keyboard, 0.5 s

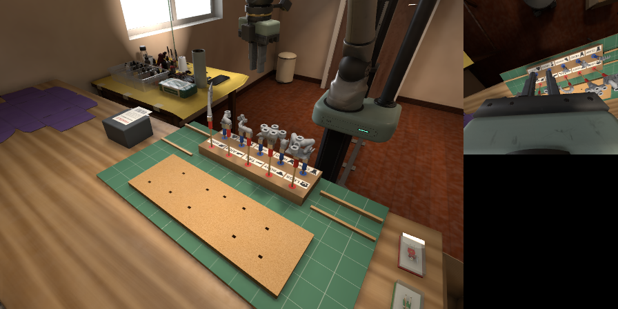R 72 225 701, 3 100 3, 61 0 -80, 21. Base. Camera 491, 0 61 79, 100 0 0

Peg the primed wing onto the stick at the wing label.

> a34 f6 s16 q12
